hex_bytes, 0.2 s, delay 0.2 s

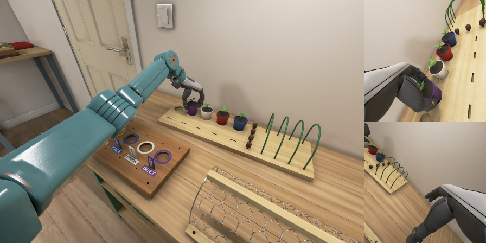R 446 180 103, 0 100 0, 46 0 89, 96, tips 15 -12 123, 21 106 124, 4 106 125. L 46 359 585, 0 100 0, -91 0 -42, 42, tips 15 -18 124, 24 -75 125, 6 -75 125. Base. Head 27 37. Camera 419, 0 61 79, 100 0 0

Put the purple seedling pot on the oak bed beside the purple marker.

80080080080080080000080080080080080080080080080086E8776E08017FE81FB67800800800800800800800800800800800800800800
